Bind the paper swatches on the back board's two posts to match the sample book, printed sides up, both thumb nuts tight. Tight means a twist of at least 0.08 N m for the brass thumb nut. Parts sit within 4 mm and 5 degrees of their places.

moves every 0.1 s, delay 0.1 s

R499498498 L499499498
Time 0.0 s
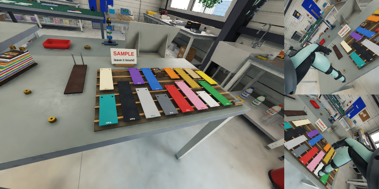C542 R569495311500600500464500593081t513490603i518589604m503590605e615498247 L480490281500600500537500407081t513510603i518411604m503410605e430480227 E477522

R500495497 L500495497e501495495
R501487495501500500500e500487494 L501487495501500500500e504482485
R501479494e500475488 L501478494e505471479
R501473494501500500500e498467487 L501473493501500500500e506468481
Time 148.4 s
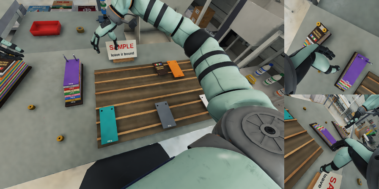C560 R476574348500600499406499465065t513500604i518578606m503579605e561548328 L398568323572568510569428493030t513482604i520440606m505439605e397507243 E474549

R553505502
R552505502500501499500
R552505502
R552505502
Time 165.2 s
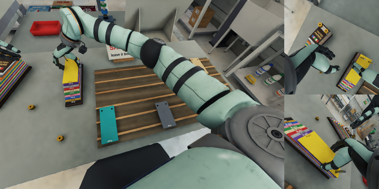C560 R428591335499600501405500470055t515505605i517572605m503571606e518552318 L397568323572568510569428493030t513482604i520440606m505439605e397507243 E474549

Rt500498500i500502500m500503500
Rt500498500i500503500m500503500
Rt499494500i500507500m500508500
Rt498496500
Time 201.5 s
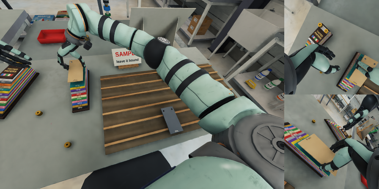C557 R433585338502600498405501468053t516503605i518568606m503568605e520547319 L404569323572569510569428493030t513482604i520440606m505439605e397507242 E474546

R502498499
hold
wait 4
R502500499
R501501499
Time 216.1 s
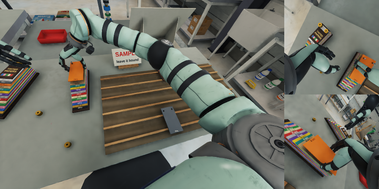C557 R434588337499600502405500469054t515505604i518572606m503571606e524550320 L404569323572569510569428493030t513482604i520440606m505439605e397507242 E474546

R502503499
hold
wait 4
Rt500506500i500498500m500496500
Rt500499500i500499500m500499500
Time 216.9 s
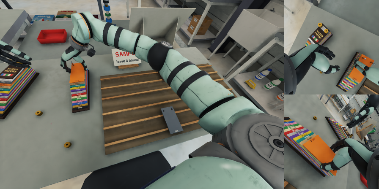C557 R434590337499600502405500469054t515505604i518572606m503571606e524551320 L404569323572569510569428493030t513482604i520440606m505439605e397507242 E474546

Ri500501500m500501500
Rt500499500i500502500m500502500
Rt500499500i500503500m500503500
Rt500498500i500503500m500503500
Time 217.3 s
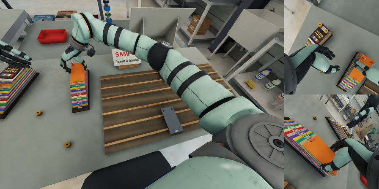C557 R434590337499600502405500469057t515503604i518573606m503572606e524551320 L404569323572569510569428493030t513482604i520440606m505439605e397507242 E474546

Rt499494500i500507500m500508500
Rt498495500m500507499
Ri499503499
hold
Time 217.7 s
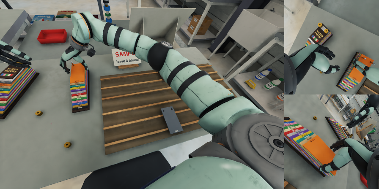C557 R434590337499600502405500469070t514498604i519580606m503580606e524551320 L404569323572569510569428493030t513482604i520440606m505439605e397507242 E474546

Rt499500500i499500500
Ri500501500
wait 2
R501495499
R502488499
R506481500
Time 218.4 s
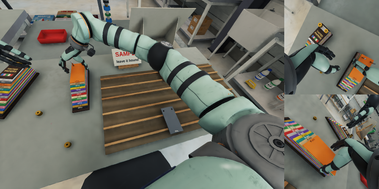C557 R434588337499600502405500469071t513498604i518580605m503581605e524550320 L404569323572569510569428493030t513482604i520440606m505439605e397507242 E474546

R513476502
R520473504
R526473506
R526477506
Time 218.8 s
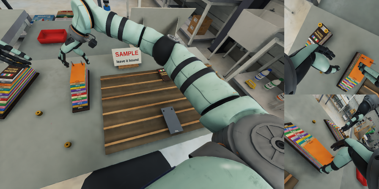C557 R440578339499600502405500469071t513498604i518581605m503581605e531545324 L404569323572569510569428493030t513482604i520440606m505439605e397507242 E474546

R520483504
R511490502
R504495500
hold
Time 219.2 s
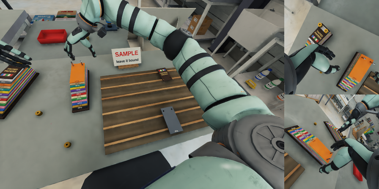C557 R446573341499600502405500469071t513498604i518581605m503581605e535543325 L404569323572569510569428493030t513482604i520440606m505439605e397507242 E474546

hold
hold
B500504495
B502515481
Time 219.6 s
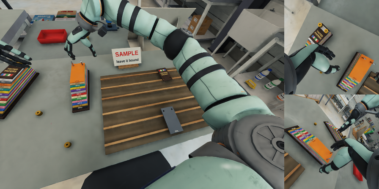C557 R447572341499600502405500469071t513498604i518581605m503581605e535542325 L404569323572569510569428493030t513482604i520440606m505439605e397507242 E474546

B504529464
B505539453
B505541451
B504534458
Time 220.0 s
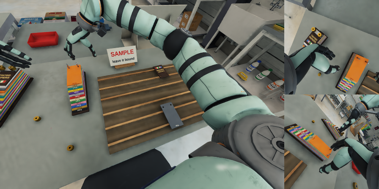C557 R446572341499600502405499469071t513498604i518581605m503581605e534542325 L403568323572569510570429493030t513482604i520440606m505439605e396507242 E474546

B503521474
hold
hold
R505498499
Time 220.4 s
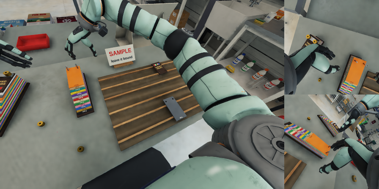C557 R448572342499600502405500469071t513498604i518581605m503581605e537542325 L405569323572569510569428493030t513482604i520440606m505439605e399507243 E474546

hold
hold
hold
hold
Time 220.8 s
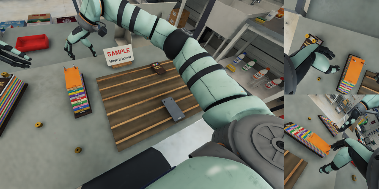C557 R447572341499600502405500469071t513498604i518581605m503581605e536542325 L404569323572569510569428493030t513482604i520440606m505439605e397507242 E474546

hold
hold
hold
R508500495t500501500i500499500m500499500 L501499493500498500500
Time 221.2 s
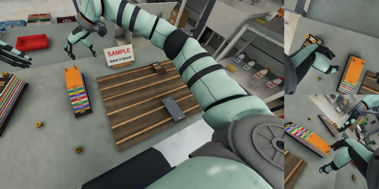C557 R447572341499600502405500469071t513498604i518581605m503581605e536542325 L404569323572569510569428493030t513482604i520440606m505439605e397507242 E474546

R517502492500499500500 L500499486500495500500
R530504487 L501498479500492500500
R540506482500498500500 L502497475500490500500
R546508480499498500500 L502497478500491500500
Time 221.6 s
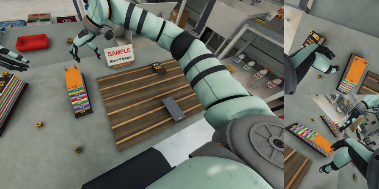C557 R454574338499600502405500469069t513499604i518580605m503580605e545544327 L404569318571569515570428498030t513482604i520440606m505439605e395505236 E474546

R549508479499498499500 L502498484500494500500
R549509480499498499500 L501499492
R549509480498498499500 L501499497499499500500
R549509479498497499500
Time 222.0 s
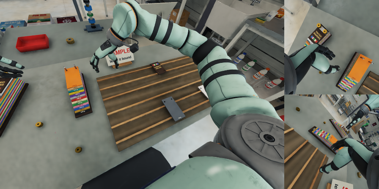C557 R474578330499600503406500466069t513499604i518580605m503580605e567548327 L404568311569569522570428505030t513482604i520440606m505439605e392502229 E474546

R550509478
R549508478499498499500
R549508478499497499500
R549509479499497499500 L500499499
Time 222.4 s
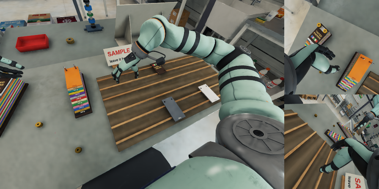C557 R499583319499600502407500463069t513499604i518580605m503580605e594548318 L404569311569569522569428506030t513482604i520440606m505439605e392502229 E474546

R549509479498498499500
R549509479498498499500
R549509479499497499500
R549509478
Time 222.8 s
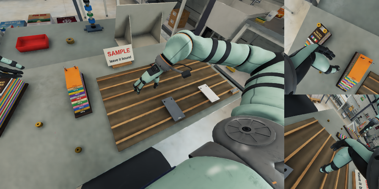C557 R518587312499600501408500460069t513499604i518580605m503580605e609542306 L404569311569569522569428506030t513482604i520440606m505439605e392502229 E474546

R548509478499498500500
R544510480499498499500
R539510483
R530509488
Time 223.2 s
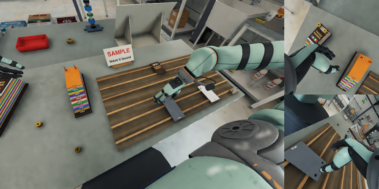C557 R540593302500600500410500457069t513499604i518580605m503580605e616511283 L404569311569569522569428506030t513482604i520440606m505439605e392503230 E474546

R520507492
R511503495
hold
hold
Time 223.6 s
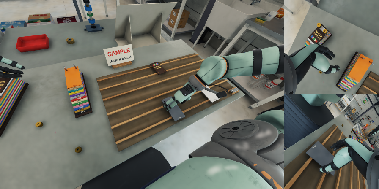C557 R547595299500600500410500457069t513499604i518580605m503580605e615507279 L404569311569569522569428506030t513482604i520440606m505439605e392503230 E474546

R500499499
hold
hold
hold
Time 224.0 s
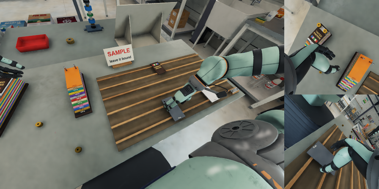C557 R548596299500600500410500457069t513499604i518580605m503580605e615507280 L404569311569569522570428506030t513482604i520440606m505439605e392503230 E474546

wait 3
R499498499
R498498498
hold
R500499499
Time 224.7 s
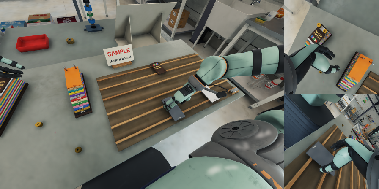C557 R547596299500600500410500457069t513499604i518580605m503580605e615507280 L404569311569569522570428506030t513482604i520440606m505439605e392503230 E474546

hold
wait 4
R500503498500499501500
R499508498
R499509498
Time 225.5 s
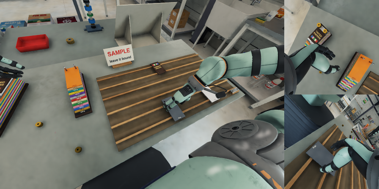C557 R547596299500600500410500457069t513499604i518580605m503580605e615508281 L404569311569569522569428506030t513482604i520440606m505439605e392503230 E474546

R500507499
R500503499
hold
hold
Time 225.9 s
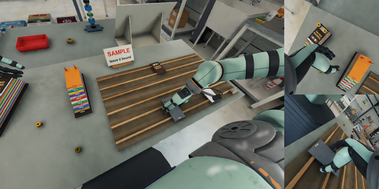C557 R546600299499600500410499457069t513499604i518580605m503580605e616511283 L404569311569569522570428506030t513482604i520440606m505439605e392503230 E474546

hold
Rt501512500i500491501m500491500
hold
Rt501510500m500491500
Rt501507500i500495500m501492500
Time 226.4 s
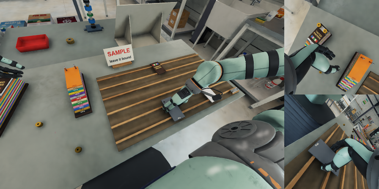C557 R546600299499600500410499456055t514506604i518574606m503574605e616511283 L404569311569569522570428506030t513482604i520440606m505439605e392503230 E474546

Rt501511500i500494500m501492500
hold
hold
Rm500494499
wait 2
R500492499
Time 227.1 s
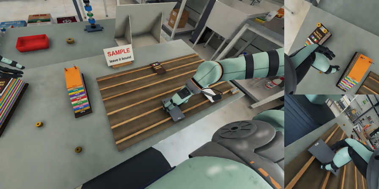C557 R546600299499600500410499456054t515506605i518572606m504572606e616511283 L404569311569569522570428506030t513482604i520440606m505439605e392503230 E474546

R499485499
R491480501
R481477503e503510506
R468481507500499500500
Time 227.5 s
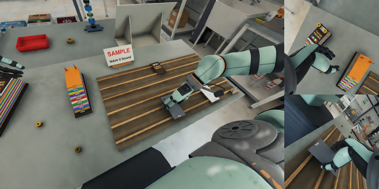C557 R543594300500600500410500456054t515506605i518572606m504572606e615509281 L404569311569569522570428506030t513482604i520440606m505439605e392503230 E474546

R458488511
R453491513e496585551
R451492514e476574552 Le500501501
R449492513
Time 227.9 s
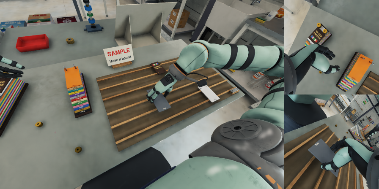C557 R522588306500600499410500456054t515506605i518572606m504572606e612541302 L404569311569569522570428506030t513482604i520440606m505439605e391503229 E474546

R448491511
R449491510
R450492511501499501500
R450493511
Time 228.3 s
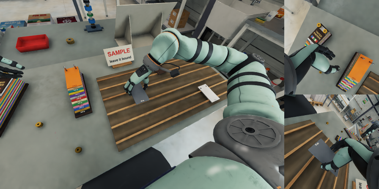C557 R502585311500600499410500455054t515506605i518572606m504572606e596551316 L404569311569569522570428506030t513482604i520440606m505439605e392503229 E474546

R450493512
R451492512
R451492512
R451492512501499501500
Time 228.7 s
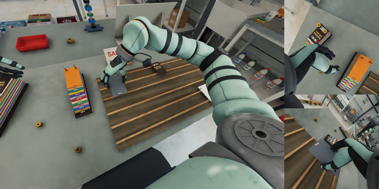C557 R480582316500600499411500455054t515506605i518572606m504572606e573554325 L404569311569569522570428506030t513482604i520440606m505439605e392503229 E474546

R451493512
R451494513
R451495513
R452497513
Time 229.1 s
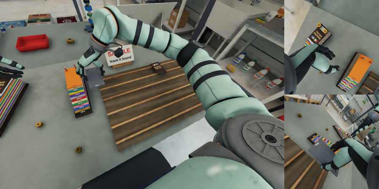C557 R457580322500600499411500454054t515506605i518572606m504572606e550552327 L404569311569569522570428506030t513482604i520440606m505439605e392503229 E474546

R454500513501500502500
R460502511
R467503509501500501500
R477502507
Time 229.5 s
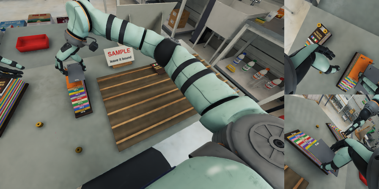C557 R437580327500600498411499454054t515506605i518572606m504572606e529548323 L404569311569569522569428506030t513482604i520440606m505439605e392502229 E474546

R486501505
R494501504
hold
hold
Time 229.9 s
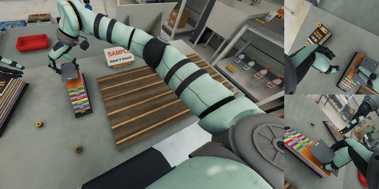C557 R431581329500600499411499454054t515506605i518572606m504572606e519547319 L404569311569569522569428506030t513482604i520440606m505439605e392502229 E474546

hold
R502498499
hold
R503498499
hold
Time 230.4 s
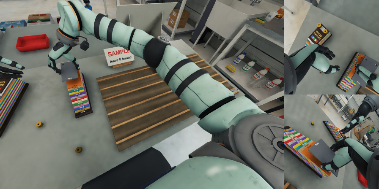C557 R431581329499600499411499454054t515506605i518572606m504572606e520547319 L404569311569569522569428506030t513482604i520440606m505439605e392502229 E474546

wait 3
R502498499
hold
hold
R502500499502500501500
R501503498
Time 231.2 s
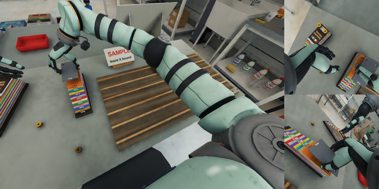C557 R432581329499600500411499454054t515506605i518572606m504572606e521547319 L404569311569569522569428506030t513482604i520440606m505439605e392502229 E474546

R501504498
R502504499501499500500
R502503499
R502503499
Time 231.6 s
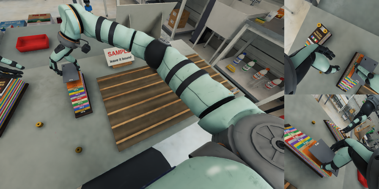C557 R432583329499600502412499453054t515506605i518572606m504572606e521548319 L404569311569569522569428506030t513482604i520440606m505439605e392503229 E474546

R502502499
R501501499
hold
R502499499
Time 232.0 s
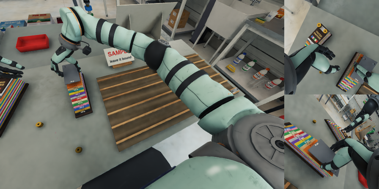C557 R431585329499600502412500453054t515506605i518572606m504572606e521549319 L404569311569569522569428506030t513482604i520440606m505439605e392502229 E474546

hold
hold
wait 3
R501499499
R501501499
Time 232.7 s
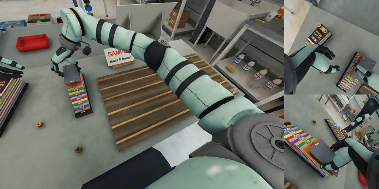C557 R431585329499600502412500453054t515506605i518572606m504572606e521549319 L404569311569569522569428506030t513482604i520440606m505439605e392502229 E474546

R501504499
R502506499
R502504499
R502502499
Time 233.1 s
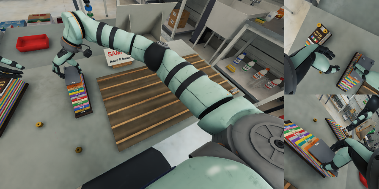C557 R431588329499600502412500453054t515506605i518572606m504572606e521550319 L404569311569569522569428506030t513482604i520440606m505439605e392502229 E474546

hold
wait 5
Rt500506500i500498500m500497500
Rt501500500i500499500m500499500
Rt500499500i500501500m500501500
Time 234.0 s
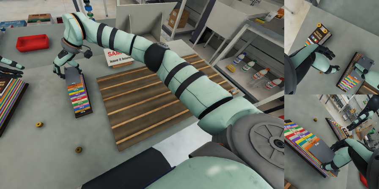C557 R431588329499600502412500453054t515506605i518572606m504572606e521551319 L404569311569569522569428506030t513482604i520440606m505439605e392503229 E474546

Rt500499500i500502500m500502500
Rt500498500i500503500m500503500
R502497499t500497500i500503500m500503500
R503490499t499495500i500505500m500506500
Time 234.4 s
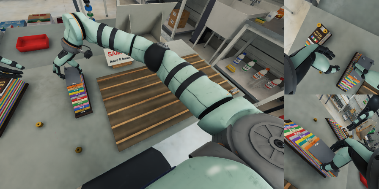C557 R431588329499600502412500453058t515504605i518575606m503574606e521551319 L404569311569569522569428506030t513482604i520440606m505439605e392502229 E474546

R506483501t498496500
R520484508500501500500
R535489515i500500499m500501499
R546494517t499500500i500500499
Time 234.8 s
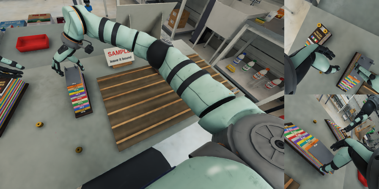C557 R437583331499600502411500454068t514499605i518579606m503580606e529549323 L404569311569569522569428506030t513482604i520440606m505439605e392503229 E474546

R552497515
R555499509
R556501503
R556502498499500499500
